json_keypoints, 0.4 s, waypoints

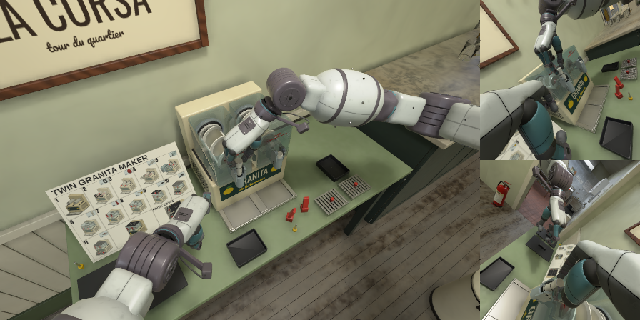R 609 81 322, 21 3 -98, 1 100 3, 8, tips 22 38 153, 23 77 155, 9 56 78. L 509 252 254, 18 -17 -97, -74 63 -25, 28, tips 24 -24 133, 25 -92 135, 8 -54 92. Base. Camera 189 301 869, 58 -31 -75, -50 -87 -2
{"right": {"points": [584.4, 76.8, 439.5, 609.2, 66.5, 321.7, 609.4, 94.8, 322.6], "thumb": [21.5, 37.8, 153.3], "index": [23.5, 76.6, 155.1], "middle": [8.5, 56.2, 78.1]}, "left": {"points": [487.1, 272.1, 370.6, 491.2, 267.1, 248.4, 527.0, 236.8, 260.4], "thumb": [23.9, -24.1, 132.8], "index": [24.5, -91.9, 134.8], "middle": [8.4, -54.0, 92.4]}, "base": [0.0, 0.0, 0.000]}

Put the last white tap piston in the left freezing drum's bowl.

{"right": {"points": [584.3, 77.4, 430.9, 609.1, 70.3, 313.3, 609.2, 90.2, 313.8], "thumb": [24.7, 56.8, 148.0], "index": [27.1, 57.9, 148.1], "middle": [8.5, 56.2, 78.0]}, "left": {"points": [487.1, 272.1, 370.9, 491.1, 267.1, 248.7, 527.1, 236.6, 260.8], "thumb": [24.0, -24.2, 132.8], "index": [24.6, -91.7, 134.5], "middle": [8.4, -54.5, 92.0]}, "base": [-0.1, 0.0, 0.000]}
